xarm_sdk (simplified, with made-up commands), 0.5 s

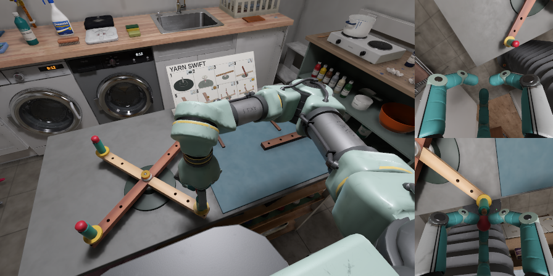R 339 -101 162, 0 0 -100, -67 -74 0, 19, tips 0 -17 132, 15 8 132, -15 8 132. L 382 319 295, 0 0 -100, 3 -100 0, 22, tips 0 19 133, 17 -10 133, -16 -9 133. Base. Head -21 47. Camera 100 -27 636, 63 -25 -73, -36 -93 0
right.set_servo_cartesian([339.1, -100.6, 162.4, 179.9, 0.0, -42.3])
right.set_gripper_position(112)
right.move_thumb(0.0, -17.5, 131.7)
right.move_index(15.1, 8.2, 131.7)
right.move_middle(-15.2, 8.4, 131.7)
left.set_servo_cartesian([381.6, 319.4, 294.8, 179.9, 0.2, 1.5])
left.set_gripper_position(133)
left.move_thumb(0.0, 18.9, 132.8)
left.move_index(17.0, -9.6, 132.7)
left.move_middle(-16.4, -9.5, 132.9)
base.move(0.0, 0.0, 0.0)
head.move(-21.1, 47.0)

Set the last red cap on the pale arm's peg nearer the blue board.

right.set_servo_cartesian([337.6, -101.3, 136.9, 179.9, 0.1, -42.2])
right.set_gripper_position(24)
right.move_thumb(0.0, -14.2, 129.9)
right.move_index(9.4, 5.6, 128.4)
right.move_middle(-9.7, 5.9, 128.3)
left.set_servo_cartesian([381.4, 319.6, 294.7, 180.0, 0.2, 1.5])
left.set_gripper_position(134)
left.move_thumb(0.0, 19.4, 133.1)
left.move_index(16.9, -9.5, 132.7)
left.move_middle(-16.3, -10.1, 133.2)
